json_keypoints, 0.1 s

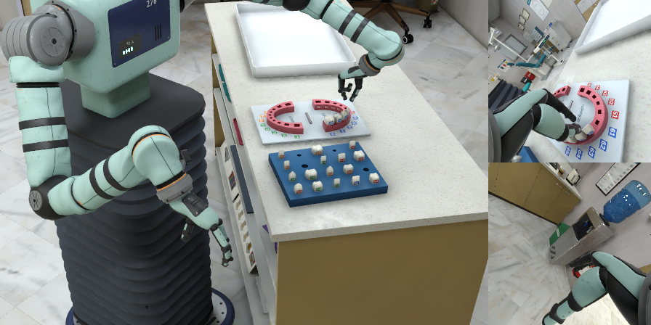R 476 -276 207, 0 0 -100, 100 0 0, 81, tips 13 -10 103, 18 89 104, 3 90 105. L 325 560 92, 0 0 -100, 98 21 0, 0, tips 12 -29 104, 13 -49 106, 6 -36 56. Base. Camera 1051 -946 999, -49 66 -57, 81 59 0
{"right": {"points": [476.1, -275.8, 326.9, 425.2, -276.0, 207.2, 525.8, -276.0, 206.7], "thumb": [12.6, -10.3, 103.3], "index": [17.8, 89.0, 104.3], "middle": [3.4, 89.6, 105.3]}, "left": {"points": [324.8, 559.8, 211.5, 334.7, 561.9, 91.5, 314.6, 557.7, 91.5], "thumb": [12.2, -29.4, 104.5], "index": [13.3, -48.7, 105.5], "middle": [5.8, -36.4, 55.8]}, "base": [0.0, 0.0, 0.000]}

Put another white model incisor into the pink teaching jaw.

{"right": {"points": [476.2, -276.7, 326.5, 425.2, -276.7, 206.8, 525.8, -276.7, 206.2]}, "left": {"points": [324.7, 559.4, 212.2, 339.6, 562.3, 92.1, 308.8, 555.7, 92.3], "thumb": [12.2, -22.0, 104.5], "index": [12.6, -56.1, 105.5], "middle": [5.8, -37.2, 58.7]}, "base": [-0.1, -0.1, 0.000]}
